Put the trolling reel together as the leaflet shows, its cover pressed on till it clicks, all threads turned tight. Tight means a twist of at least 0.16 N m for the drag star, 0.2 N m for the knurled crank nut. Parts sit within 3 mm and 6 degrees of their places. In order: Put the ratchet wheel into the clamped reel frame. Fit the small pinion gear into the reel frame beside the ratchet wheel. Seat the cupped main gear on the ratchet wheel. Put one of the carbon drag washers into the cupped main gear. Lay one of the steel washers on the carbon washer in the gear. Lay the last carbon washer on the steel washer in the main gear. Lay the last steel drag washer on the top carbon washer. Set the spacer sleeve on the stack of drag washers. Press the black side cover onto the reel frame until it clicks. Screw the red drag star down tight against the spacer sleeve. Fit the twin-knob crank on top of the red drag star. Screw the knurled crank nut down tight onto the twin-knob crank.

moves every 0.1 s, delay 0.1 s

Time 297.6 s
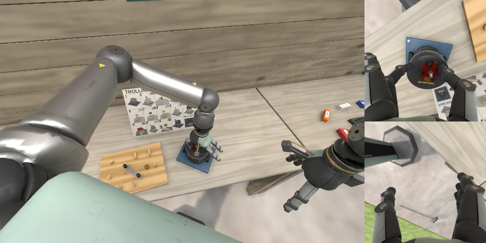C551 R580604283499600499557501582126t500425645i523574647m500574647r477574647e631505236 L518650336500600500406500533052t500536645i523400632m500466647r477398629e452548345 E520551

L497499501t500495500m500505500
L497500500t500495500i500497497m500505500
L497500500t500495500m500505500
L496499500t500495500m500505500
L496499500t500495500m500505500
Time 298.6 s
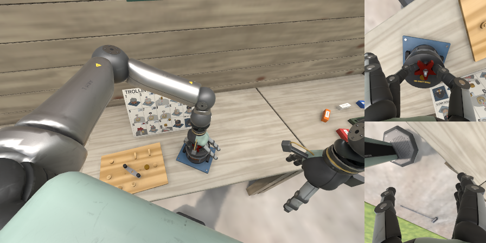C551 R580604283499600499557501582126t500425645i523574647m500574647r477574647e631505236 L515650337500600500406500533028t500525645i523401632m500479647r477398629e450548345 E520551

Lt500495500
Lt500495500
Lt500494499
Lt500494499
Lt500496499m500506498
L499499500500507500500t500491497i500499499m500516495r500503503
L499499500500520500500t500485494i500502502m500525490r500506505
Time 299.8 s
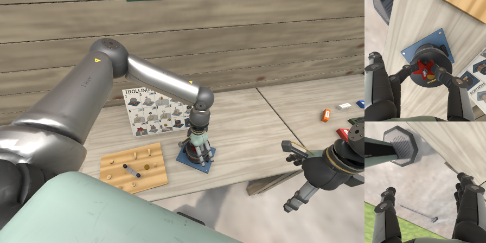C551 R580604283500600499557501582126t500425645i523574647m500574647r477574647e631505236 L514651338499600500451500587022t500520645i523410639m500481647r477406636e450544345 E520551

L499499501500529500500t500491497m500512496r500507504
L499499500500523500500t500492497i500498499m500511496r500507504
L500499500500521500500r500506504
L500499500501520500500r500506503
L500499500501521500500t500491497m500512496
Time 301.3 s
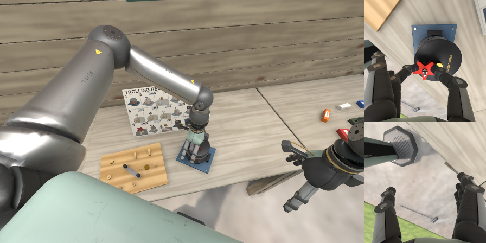C551 R580604283500600499557501582126t500425645i523574647m500574647r477574647e631505236 L514651340500600499546501589021t500519645i523412641m500481646r477423645e454537344 E520551

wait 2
Lt500492497m500512496
Lt500499500m500501500
Lt500501500m500499500
hold
Lt500501500m500499500
hold
Lt500505500i500499499m500495500r500498499
Lt500510500i500493495m500492500r500487493
Lt500513499i500491493m500492500r500484491
Lt500508500i500491494r500484490
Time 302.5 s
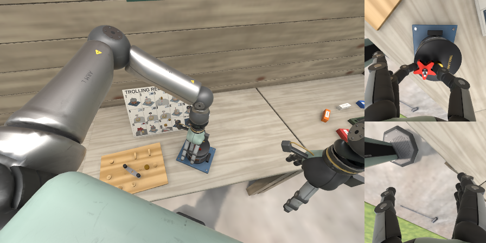C551 R580604283499600499557501582126t500425645i523574647m500574647r477574647e631505236 L514651340499600500546501589035t500527645i523410640m500474647r477416643e453537344 E520551

Lt500503500i500495496r500487491
Li500491493r500490492
L499495499t500502500i500494495m500496500r500493494
L499488499t500506500i500494495m500493500r500496496
L499474499t500509500m500490500
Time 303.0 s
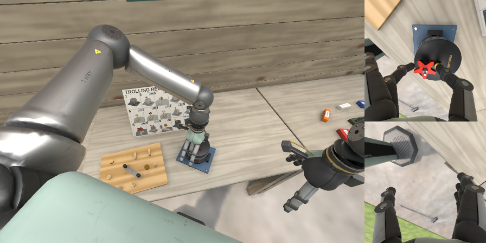C551 R580604283499600499557501582126t500425645i523574647m500574647r477574647e631505236 L514649339499600499546501589046t500533645i523400631m500469647r477400631e453537344 E520551

L499458499t500512500m500489500
L495449498500499500500t500513500m500488500e488467494
L489448497500496500500t500513500m500488500
L477454494500488500500t500513500m500488500
L460468490499479500500t500513500m500488500
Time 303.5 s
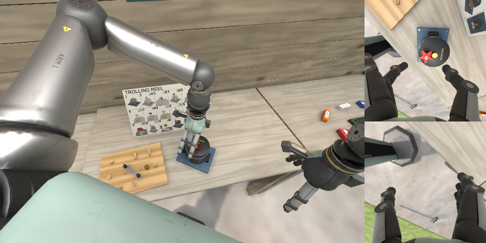C551 R580604283499600499557501582126t500425645i523574647m500574647r477574647e630506236 L511626339500600500542500591078t500548645i523398629m500453647r477398629e446523341 E520551

L447482488499473500500t500513500m500488500
L440494486499470500500t500513500m500488500e443501489
L440504485499469501500t500514499m500488499
L441511485499469501500t500512499m500489499
L443517485500470500500t500509499
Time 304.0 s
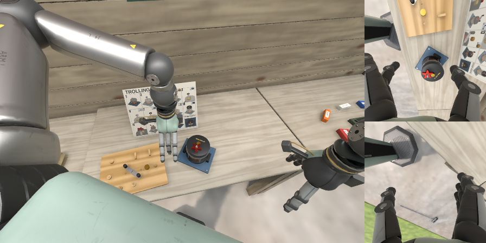C551 R580604283499600499557501582126t500425645i523574647m500574647r477574647e631506236 L483621332500600499490501600114t500566645i523398629m500435647r477398629e418520336 E520551

L445522486500471500500t500505500
L447526487499472501500e451525475
L449529487499474501500e454526471
L453533488500475501500e457529469
L456539488500476500500e461534465
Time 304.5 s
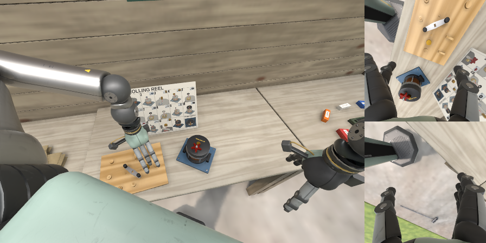C551 R580604283499600499557501582126t500425645i523574647m500574647r477574647e631506236 L454635324501600499441502581126t500573645i523398629m500429646r477398629e389534322 E520551

L461542490500479500500e467534466
Re499501502 L466545491500482500500e476531470
L474543493500486501500e486522480
L481541495500490501500e494515491
L488536496501494500500e500511497
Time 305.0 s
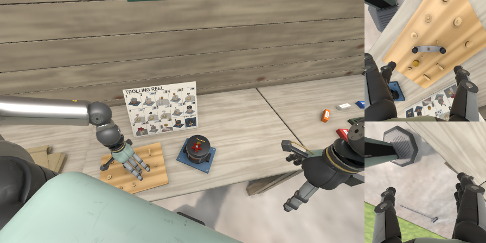C551 R580604284500600500557501582126t500425645i523574647m500574647r477574647e631506236 L436659320501600498417502556126t500573645i523398629m500429646r477398629e373551306 E520551

L494528497501497500500e502507503
L498520498e503506505
L500513498
L500507498
L500502499
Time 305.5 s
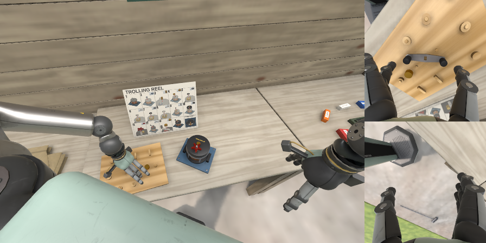C551 R580604283500600499557501582126t500425645i523574647m500574647r477574647e631506236 L433671319501600499415501552126t500573645i523398629m500429646r477398629e374555306 E520551

hold
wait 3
L501499499
L502499499
hold
hold
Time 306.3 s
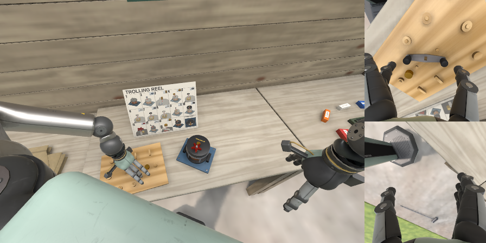C551 R580604283500600499557501582126t500425645i523574647m500574647r477574647e631506236 L433672319501600499415501552126t500573645i523398629m500429646r477398629e374555307 E520551

hold
L500499499
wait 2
L500504499500499500500
L499510499500498500500
L499514499
L499515499t500498500m500503500
L500511499t500495500m500506501e503507503
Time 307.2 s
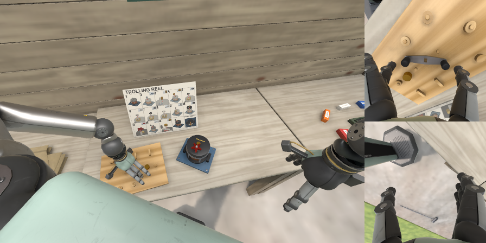C551 R580604283500600499557501582126t500425645i523574647m500574647r477574647e631506236 L433676319501600499414501551126t500573645i523398629m500429646r477398629e375557308 E520551

L500506499t500495500m500506500
L500502498t500496500m500505500
Lt500497500m500505500
Lt500497500m500505500
Lt500497500m500505500
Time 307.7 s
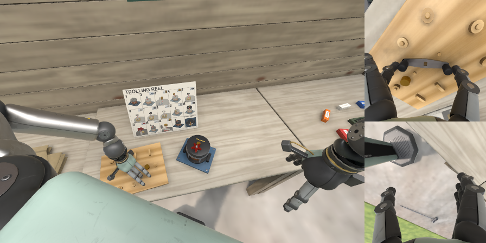C551 R580604283500600499557501582126t500425645i523574647m500574647r477574647e631506236 L433679319501600499414501551113t500567645i523398629m500437647r477398629e376559309 E520551

Lt500499500m500501500
Lt500497501i500501500m500507501r500500501
Lt500492502i500504503m500514502r500502502
Lt500488502i500506505m500519502r500506505
Li500506505r500506505
Lt500487502i500506505m500519501r500506505
Li500506505r500506505
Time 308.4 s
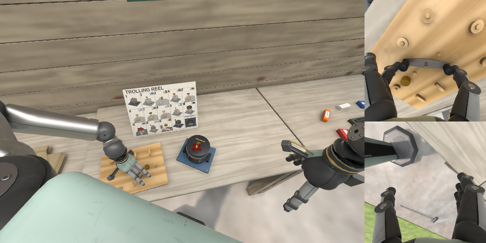C551 R580604283500600499557501582126t500425645i523574647m500574647r477574647e631506236 L433679319501600499414501551107t500565645i523403634m500440647r477402633e376559309 E520551

Li500507505r500507505
L500498499i500507504m500520501r500507504
L500492499i500505503r500507504
L502483500500501500500i500505503r500507504
L510472501500509500500i500507504r500507504
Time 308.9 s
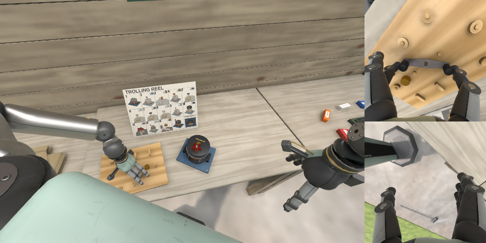C551 R580604283500600499557501582126t500425645i523574647m500574647r477574647e631506236 L433678319501600499414501551107t500565645i523412640m500440647r477412639e376558308 E520551

L519464503500519500500i500506503r500507504
L527465505500527501500r500507503
L531470507501531501500i500503501
L534475507501533500500
L533478506500533500500i500503501e528492530
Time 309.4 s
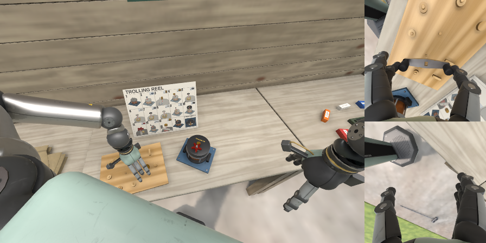C551 R580604284500600499557501582126t500425645i523574647m500574647r477574647e631506236 L444661322500600499439501579107t500565645i523419644m500441647r477421645e380555314 E520551

L532480505500533501500
L532481506500533501500
L533482506500534500500
L532483507500532500500
L532484507501532500500e535485523
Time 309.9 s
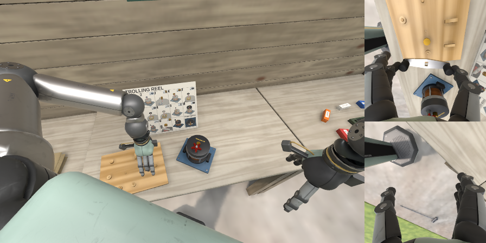C551 R580604283500600499557501582126t500425645i523574647m500574647r477574647e631506236 L461651326499600499498501600107t500566645i523422645m500441647r477422645e395551329 E520551

L532484506501533500500e539478521
L531485506500533500500e536483516
Re499501500 L532486506500533500500e535487514
L532487506500533500500e534487512
L533486507501533500500e539478510
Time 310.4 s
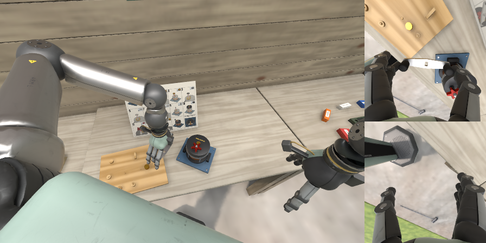C551 R580603283500600499557501582126t500425645i523574647m500574647r477574647e631505235 L478642330498600500556501583107t500566645i523422645m500441647r477422645e414542339 E520551

L532489506501533500500e537480508
L531488506500533500500e535486505
L531490506500533500500e532489504
L531492507501533500500e532492503
L530493507501532500500
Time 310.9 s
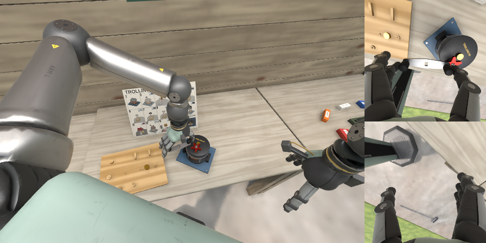C551 R580604283500600499557501582126t500425645i523574647m500574647r477574647e631505236 L496637334498600501594501533107t500566645i523422645m500441647r477422645e433533343 E520551

L529495506500531500500
L526497505500527500500
L522500504501523500500
L517503503501518500500
L512506502500514500500
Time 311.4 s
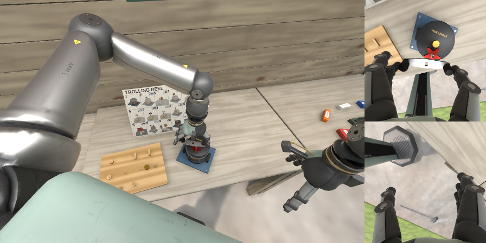C551 R580604283500600499557501582126t500425645i523574647m500574647r477574647e630505236 L511636338498600503598502480107t500566645i523422645m500441647r477422645e447531343 E520551

L506507501500509500500
L502507500500504500500
hold
hold
hold
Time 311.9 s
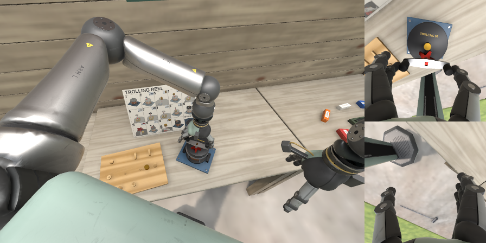C551 R580604283500600499557501582126t500425645i523574647m500574647r477574647e630505236 L515639339498600503594503466107t500566645i523422645m500441647r477422645e452533343 E520551

hold
hold
L498499500
L497499500
hold
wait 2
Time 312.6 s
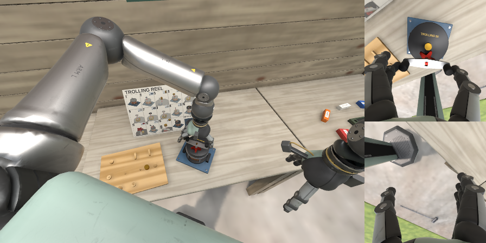C551 R580604283499600499557501582126t500425645i523574647m500574647r477574647e631505236 L515639339498600503594502466107t500566645i523422645m500441647r477422645e452533343 E520551

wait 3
L499500498501501500500
L499502497
L499503497501500500500
L499503498
L499502499
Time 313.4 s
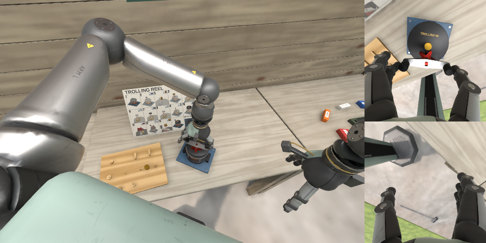C551 R580604283499600499557501582126t500425645i523574647m500574647r477574647e631505236 L515640339498600504594503466107t500566645i523422645m500441647r477422645e452533344 E520551

L499503500
L499503500
L499503499
L499504499
L498504499
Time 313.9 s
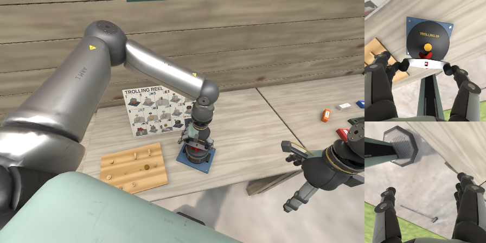C551 R580604283500600499557501582126t500425645i523574647m500574647r477574647e630505236 L515642339498600504594503466107t500566645i523422645m500441647r477422645e453534344 E520551

L498503499t500486502m500518501
L499503499
L499503499
L499503499
L499502500t500494501m500510501
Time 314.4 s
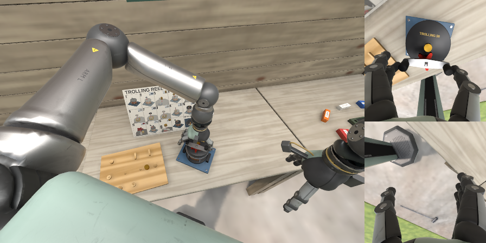C551 R580604283500600499557501582126t500425645i523574647m500574647r477574647e631505236 L515644339498600504594503466107t500565645i523422645m500440647r477422645e453536344 E520551

Lt500501500m500501500
L499500499m500500501
Lt500501500m500500501
Lt500501500m500500501
Lt500502500i500498499m500499500r500498499
Lt500504501m500496500
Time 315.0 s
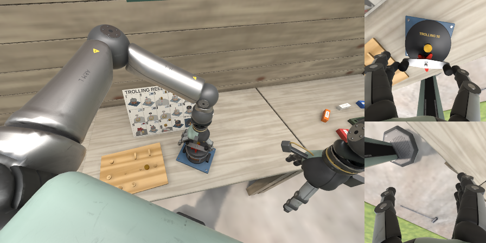C551 R580604283499600499557501582126t500425645i523574647m500574647r477574647e631505236 L515645339498600504594503466111t500567645i523422645m500438647r477422645e453537344 E520551

hold
Li500494497m500496500r500494497
Li500488493m500496500r500488494
Lt500499500i500486492r500482490
Li500487492r500485490
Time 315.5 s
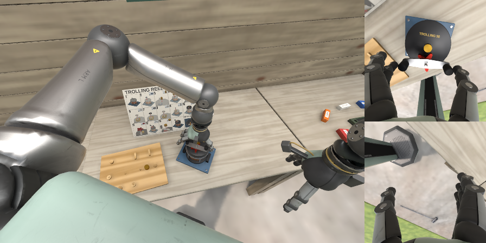C551 R580604283499600499557501582126t500425645i523574647m500574647r477574647e630505236 L515645339498600504594503466121t500571646i523414641m500432647r477413640e453537344 E520551

Li500490493r500489492
Li500491493
Lr500493494
L498495499i500495496r500496496
L498489499r500498498
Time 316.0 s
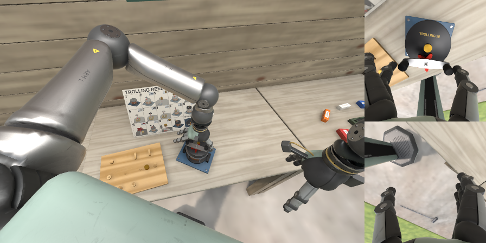C551 R580604283499600499557501582126t500425645i523574647m500574647r477574647e630505236 L515645339498600504594503466122t500570646i523399631m500431647r477399630e453537344 E520551

L498478499
L497465499500499500500e494476496
L493458498500495500500t500497500m500503500
L486460496500489500500t500494500m500507500
L478470495500482500500t500491500m500510500e478478495
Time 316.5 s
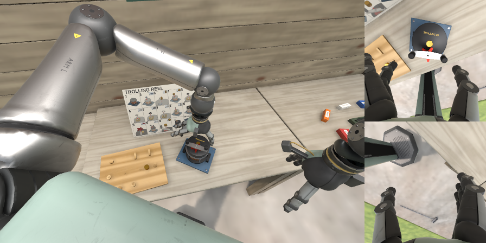C551 R580604283499600499557501582126t500425645i523574647m500574647r477574647e630505236 L513629338498600505596503471118t500569646i523397629m500433647r477398629e449527342 E520551

L470484495500475500500t500490499m500510499e476480494
L466498494499471500500t500492499m500511499
L464509493499470499500t500494499m500511500
L463516493499469499500t500495499m500511500
L464521493499469500500t500494500m500511501
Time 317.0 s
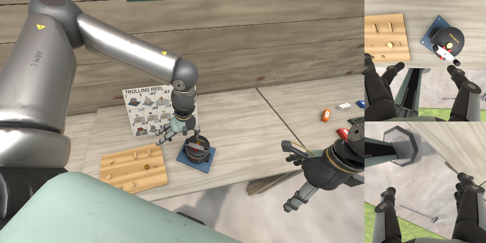C551 R580604283499600499557501582126t500425645i523574647m500574647r477574647e631505236 L497626335498600503598502520091t500557645i523397629m500449646r477398629e434522341 E520551

L465525492499469500500t500492500m500512500
L465527492499470500500t500491500m500512500e472519497
L464530492499470500500t500491500m500512500e469525495
L464533493500469500500t500491500m500511500
L464534493500469500500t500491500m500505500
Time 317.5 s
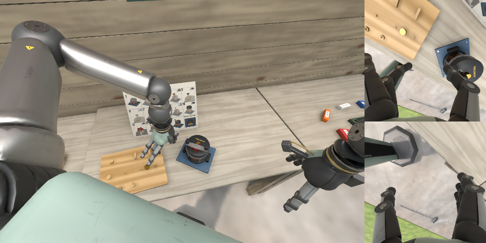C551 R580604283499600499557501582126t500425645i523574647m500574647r477574647e631505236 L478641331497600500570502571064t500547645i523397629m500466647r477398629e417533339 E520551

L464536493499469500500t500491500m500505500
L465537493499470499500t500491500m500504500
L467538493499472499500t500490500
L470535493500475500500t500496500m500501500
L476530495500479500500t500497499i500502502m500507498r500501501e478524484
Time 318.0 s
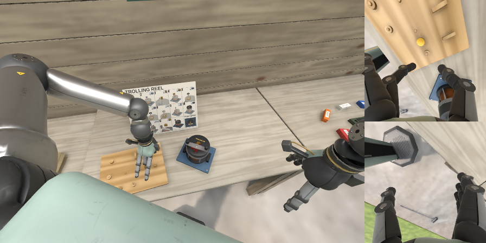C551 R580603283500600499557501582126t500425645i523574647m500574647r477574647e631505236 L459661328499600497522504597045t500535645i523397629m500473647r477398629e400548332 E520551

L481526495500483500500t500499500i500501500m500501500r500499500e481523485
L485521496500487500500t500495500i500501500m500499500
L491515498500492500500i500499499m500497501
L495510499500496500500t500498500m500499500
L498505499500498500500t500497499i500500501m500506498r500501500
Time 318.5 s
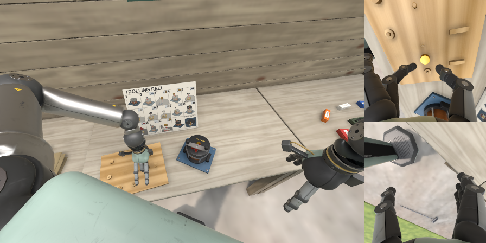C551 R580604283500600499557501582126t500425645i523574647m500574647r477574647e631505236 L451673326499600496497504600040t500531645i523398629m500474647r477398630e392557325 E520551

Lt500498500i500500501m500499500r500499499
Lr500498498
Lr500497497
Li500499499r500497497
Lr500497497
L500500499
hold
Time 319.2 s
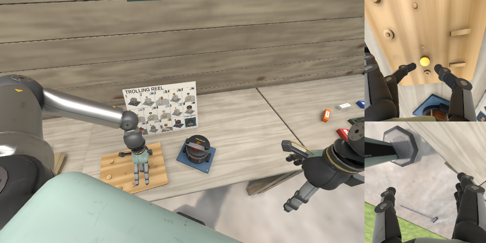C551 R580604283500600499557501582126t500425645i523574647m500574647r477574647e631505236 L451674326500600496496504600038t500529645i523399630m500473646r477400632e391558325 E520551

hold
hold
hold
hold
hold
L501499499
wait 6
L500505498
L500510497501500500500
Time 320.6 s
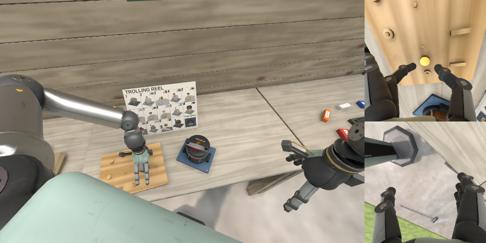C551 R580604283500600499557501582126t500425645i523574647m500574647r477574647e631505236 L451674326500600496496504600038t500529645i523399630m500473646r477400632e392558325 E520551

L500513497
L501514498t500499500i500499499m500501500r500497497
L500511499t500495500m500505500
L500506499
L500502499t500495500m500505500r500497497
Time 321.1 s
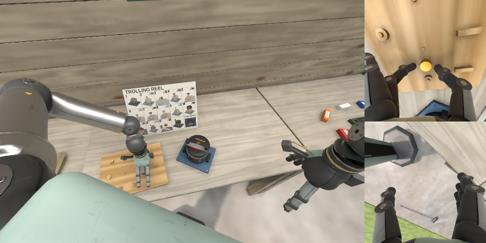C551 R580604283500600499557501582126t500425645i523574647m500574647r477574647e631505236 L451680325499600497496503600036t500528645i523399631m500474646r477400632e394562326 E520551

Lt500495500i500498498m500505500
Lt500495500m500505500
Lt500495500m500505500
Lt500495500m500505500
Lt500499500m500502500
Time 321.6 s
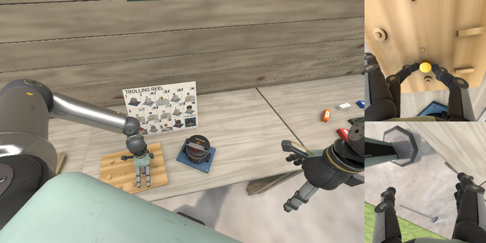C551 R580604283500600499557501582126t500425645i523574647m500574647r477574647e631505236 L451681325500600497496503600024t500522645i523400631m500481647r477401632e394562326 E520551

Lt500496498i500499499m500507497r500498498
Lt500493497i500502502m500511495r500501501
Lt500492497i500506504m500513495r500504504
Lt500491497i500507505r500506505
Li500507505r500506505
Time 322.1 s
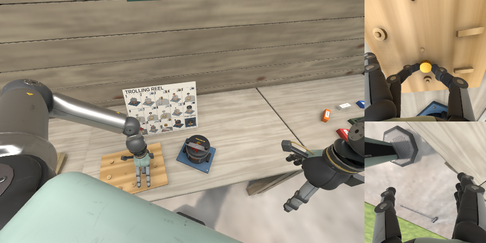C551 R580604283500600499557501582126t500425645i523574647m500574647r477574647e631505236 L451681325500600497496503600021t500521645i523402634m500483646r477403634e394562326 E520551

Li500507504r500506504
L500498499i500507504
L500492499i500507504
L501483500i500507504
L508470501500498500500i500507504
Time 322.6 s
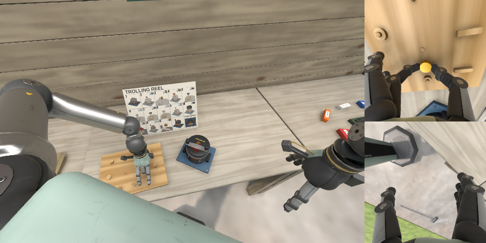C551 R580604283500600499557501582126t500425645i523574647m500574647r477574647e631505236 L451680325500600497496503600020t500520645i523413640m500483646r477415642e393561326 E520551

L517458502500496500500i500507503e505481507
L527454504500495500500e516479514
L537454506500493500500
L541459506500492501500
L544460507500492501500
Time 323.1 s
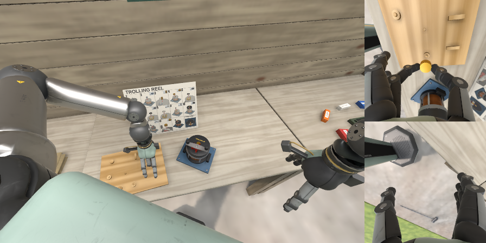C551 R580604283500600499557501582126t500425645i523574647m500574647r477574647e631505236 L462660328501600497488503599020t500520645i523422645m500483646r477416643e398553331 E520551

L545463508500491500500
L547466508501490500500e547471519
L549469508501490500500e550468517
L550471508500490500500e552472511
L550477508500490500500e552476507
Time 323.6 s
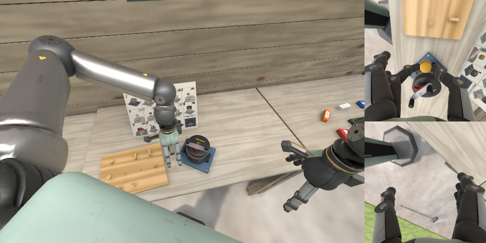C551 R580604283500600499557501582126t500425645i523574647m500574647r477574647e631505236 L488640333500600499471501596020t500520645i523422645m500483646r477416643e421540341 E520551

L550483508500490500500e549485505
L544494508501491500500e545496503
L535506506501493500500
L523514504500495499500
L512517502
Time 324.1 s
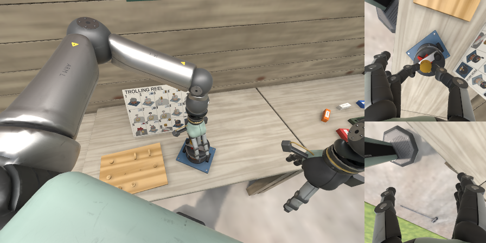C551 R580604283500600499557501582126t500425645i523574647m500574647r477574647e630505236 L512634338499600499455501589020t500520645i523422645m500483646r477416643e446534344 E520551

L503515500501499499500
L500509499
L499504499
hold
hold
